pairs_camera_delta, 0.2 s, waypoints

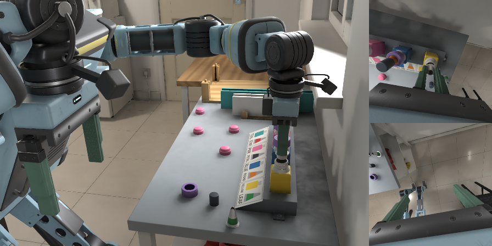R -142 69 466, 5 91 41, -23 41 -88, 110. L 211 51 780, 5 92 40, -24 40 -88, 18. Base. Camera 515, -5 -91 -41

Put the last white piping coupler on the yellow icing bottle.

R: position x=+0 y=+0 z=+0 | L: position x=-1 y=+5 z=+2 rotation rx=+0.0 ry=+0.0 rz=-0.1 grip=-8
